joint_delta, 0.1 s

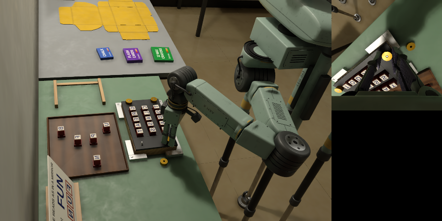R joints -82 89 80 142 83 97 158, 520 57 59, 0 0 -100, 63 78 0, 26. Torso joints 618. Base. Camera 880 838 879, -30 -71 -63, -95 28 14

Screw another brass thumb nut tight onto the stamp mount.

R499512504500497488326513 B500500500
